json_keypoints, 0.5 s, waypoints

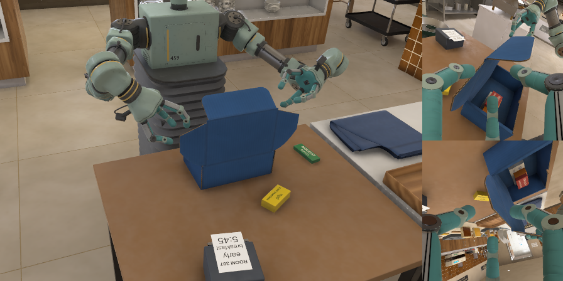R 649 -214 238, 10 67 -73, -51 67 54, 55, tips 0 -35 146, 31 18 147, -30 18 147. L 601 158 254, 35 -91 -21, -51 -38 77, 55, tips 0 36 146, 31 -18 146, -31 -18 146. Base. Camera 1517 -486 815, -76 33 -56, 37 93 4
{"right": {"points": [636.4, -294.7, 326.3, 667.6, -239.1, 218.0, 629.4, -189.3, 258.3], "thumb": [0.0, -35.4, 146.5], "index": [30.6, 17.6, 146.5], "middle": [-30.4, 17.7, 146.7]}, "left": {"points": [559.2, 267.5, 279.3, 582.1, 143.9, 282.5, 620.8, 172.5, 224.6], "thumb": [0.0, 35.8, 146.3], "index": [31.0, -17.8, 146.4], "middle": [-30.6, -17.8, 146.4]}, "base": [0.0, 0.0, 0.000]}

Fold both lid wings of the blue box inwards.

{"right": {"points": [636.4, -294.8, 326.3, 667.7, -239.2, 217.9, 629.3, -189.2, 258.4], "thumb": [0.0, -34.9, 146.6], "index": [30.4, 18.1, 146.6], "middle": [-30.6, 18.0, 146.7]}, "left": {"points": [592.7, 279.1, 318.3, 632.0, 165.5, 281.4, 627.2, 208.9, 219.8], "thumb": [0.0, 35.8, 146.4], "index": [31.6, -18.1, 146.4], "middle": [-31.4, -17.8, 146.7]}, "base": [0.0, -0.1, 0.000]}
